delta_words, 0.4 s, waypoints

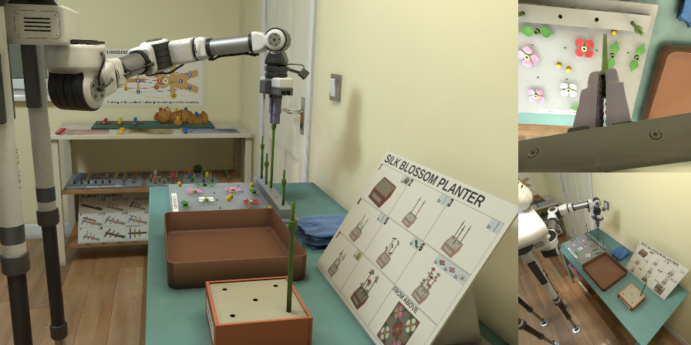R 50 186 1453, 0 100 -1, 48 0 -88, 5. Base. Camera 466, 1 23 97, 100 -2 0

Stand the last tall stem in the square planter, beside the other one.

R left 4 up 11 near 155 cw 4 close 5 B500500500
